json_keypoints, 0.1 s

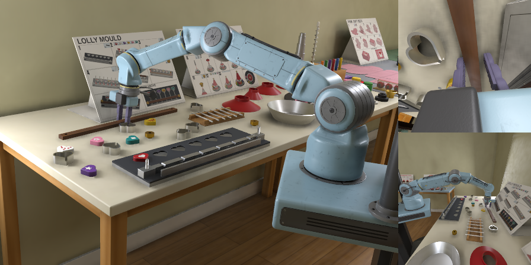R 725 -222 796, 4 8 -100, 89 -46 0, 32. Base. Camera 145 1149 1303, 22 -91 -34, -96 -26 7
{"arm": {"points": [720.0, -231.1, 915.3, 702.0, -209.7, 795.7, 748.3, -233.6, 795.9]}, "base": [0.0, 0.0, 0.000]}

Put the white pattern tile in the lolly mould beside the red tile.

{"arm": {"points": [717.3, -229.9, 921.3, 699.4, -208.5, 801.7, 745.7, -232.5, 801.9]}, "base": [-0.1, -0.2, 0.000]}
